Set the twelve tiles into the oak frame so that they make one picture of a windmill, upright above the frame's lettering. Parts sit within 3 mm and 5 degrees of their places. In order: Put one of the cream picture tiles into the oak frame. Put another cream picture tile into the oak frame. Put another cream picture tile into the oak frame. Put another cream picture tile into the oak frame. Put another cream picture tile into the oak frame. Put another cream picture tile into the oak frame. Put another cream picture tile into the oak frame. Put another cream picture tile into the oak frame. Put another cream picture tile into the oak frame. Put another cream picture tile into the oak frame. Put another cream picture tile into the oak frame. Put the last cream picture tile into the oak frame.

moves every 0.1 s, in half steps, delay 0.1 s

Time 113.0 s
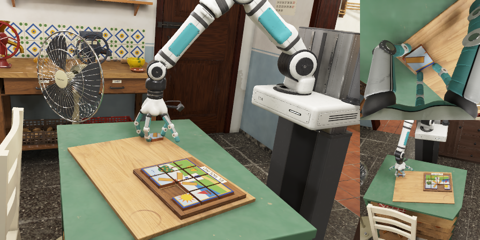C518 R482616548500600500418500443067t500457647i612464629m523533647r476533647l388464629e550479557

hold
Rt500508499m497495499r504495500
hold
Rt500507500
Rt500505500r502497500
Rt500508499m498496500r502496499
Rt500510498m497495500r503494499
Rt500511497m496493499r504492498
Rt500512496m495492498r505491497
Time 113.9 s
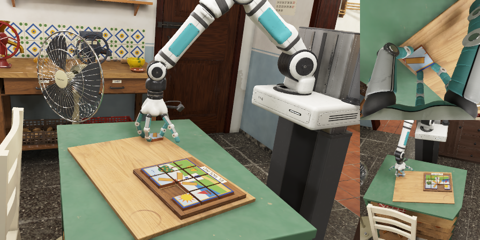C518 R482616548500600500418500443055t500464647i612464629m521529648r479529647l388464629e550479557

Rt500513495m495490497r505489497
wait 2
R502482501
R503466499
R504460488
R507462470
R514466440501500498500
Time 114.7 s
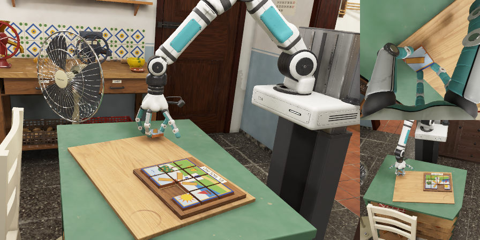C518 R482610546500600500418500443055t500464647i612464629m521529648r479529648l388464629e554475556

R520474408
R524486388501500498500
R527494378502500496500
R526498376502500496500
R526498376502502496500
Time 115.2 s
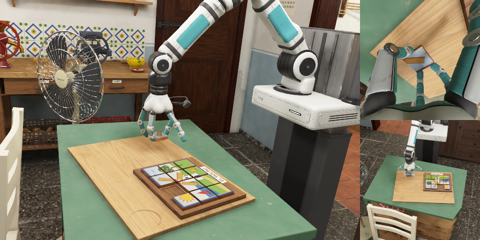C518 R488605517502600502418503443055t500464647i612464629m521529648r479529648l388464629e558475542

R528498377
R526498376499500497500
R525498377500500496500
R525498377
R527500378501500498500
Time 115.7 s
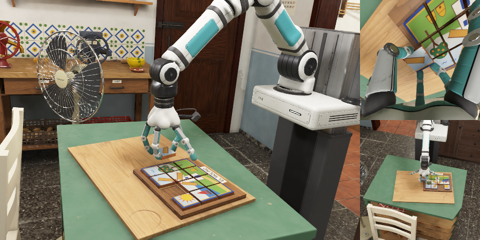C518 R496605479506600504417507444055t500464647i612464629m521529648r479529648l388464629e559483525

R527500378502502496500
R524506384
R521512398499500497500
R517514430499500497500
R509512462
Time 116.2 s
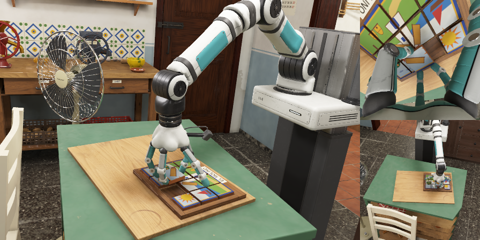C518 R502608451508599506417510445055t500464647i612464629m521529648r479529648l388464629e560496510

R503506486
R502502496
hold
hold
hold
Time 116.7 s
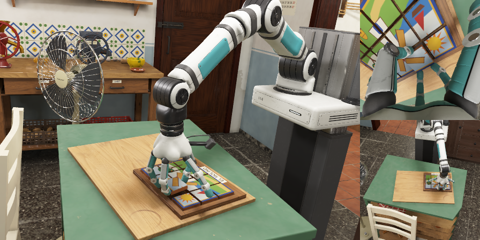C518 R503610447509599506417510445055t500464647i612464629m521529648r479529648l388464629e560498508

hold
hold
R500496504
hold
R500496504
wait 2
R501502503
R501506503
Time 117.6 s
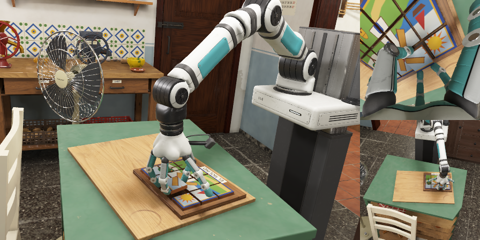C518 R503610447509599506417510445055t500464647i612464629m521529648r479529648l388464629e559498508

R501508503
R501508503
R501508503
hold
hold
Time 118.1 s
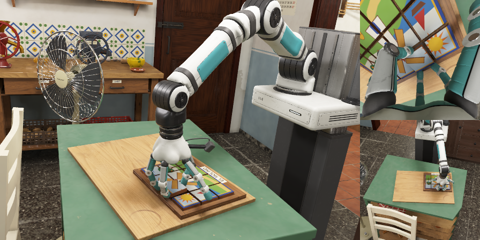C518 R503612447509599506417510445055t500464647i612464629m521529648r479529648l388464629e559499508

Rt500502499m500499499r500499499
Rt500503498m500498498r501498498
Rm500497497r501497497
Rt500495499m503502498r499499498
Rt500490499m505505499r498501499
Rt500486499m506508501r497503501
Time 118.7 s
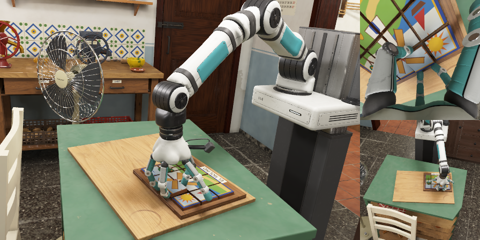C518 R503612447509599506417510445059t500460647i612464629m522530645r479529646l388464629e559499508

Rt500493500m502504502
Rt500501501m499500501
Rt500506501
Rr500501500
Rt500503500m499499500
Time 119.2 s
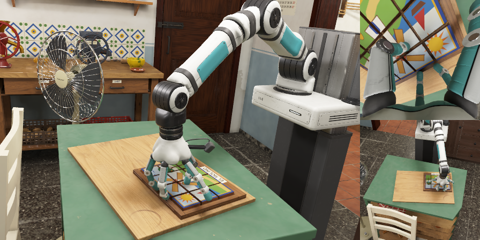C518 R503612447509599506417510445068t500456647i612464629m525534647r476532647l388464629e559499508

hold
hold
R501474503t500486500i443519518m510513500r490514500l557519518
R503438504t500482500i446518518m512516500r488517500l554518518
R500362513t500481500i459513511m512517500r487517500l541513511
R497312530t500486499i491503500m509513499r490513499l509503500
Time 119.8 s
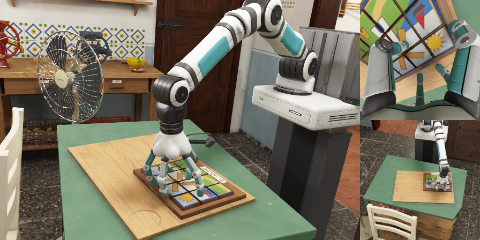C518 R503597448508599506417510445102t500440647i563480647m534547647r466547647l437480647e562491512

R495362559499500502500t500488500i505498500m508511500r492511500l495498500
R494452583499500502500t500489500i509497500m507510500r493510500l491497500
R490496599499500502500t500489500i511496500m507510500r493510500l489496500
R488498610498500504500t500488500i511496500m507509500r493509500l489496500
R490496615498500504500t500488499i511496499m507509499r493509499l489496499
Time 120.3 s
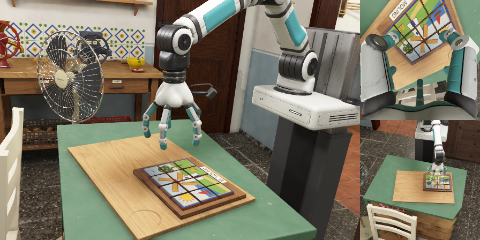C518 R501580467506600504417507445136t500424647i572476647m544561647r455561647l428476647e568474527

R491496613498500504500t500490500i511497500m507509500r493509500l489497500
R490498611498500504500t500493500i508498500m505507500r495507500l492498500
R490498611498500504500t500496500m503504500l495499500
R491498613498500504500
R491498613500500504500
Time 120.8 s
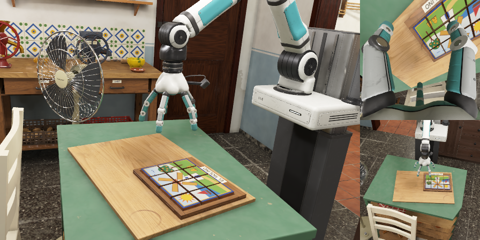C518 R497580501503600501417503445158t500410647i585472647m553573647r447573647l414472647e572464542

R490498606500500504500
R491498593498500504500
R494498565
R498500538
R500498516
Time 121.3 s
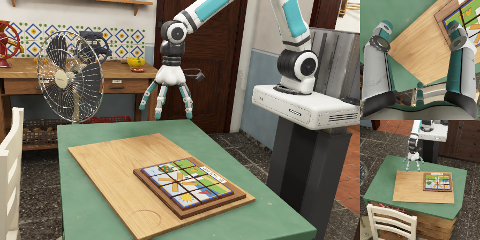C518 R495580522500600499417500445158t500410646i585472647m553573647r447573647l414472647e575461551

hold
R502498501
hold
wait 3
R500498500
hold
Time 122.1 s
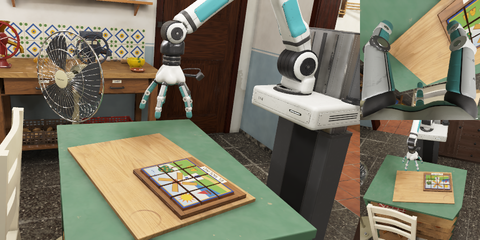C518 R495580523500600500417500445158t500410646i585472647m553573647r447573647l414472647e575461551

hold
hold
hold
hold
hold
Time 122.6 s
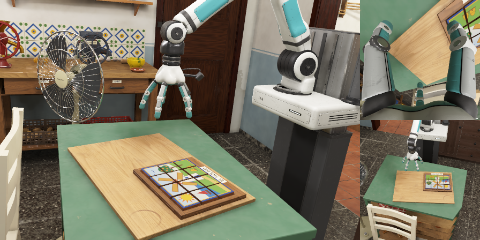C518 R495580522500600500417500445158t500410646i585473647m553573647r447573647l414472647e575461551

hold
hold
hold
hold
hold
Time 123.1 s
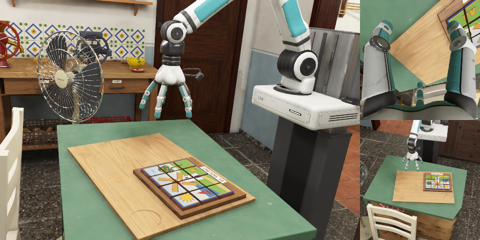C518 R495580522500600500417500445158t500410646i585473647m553573647r447573647l414472647e575461551

done
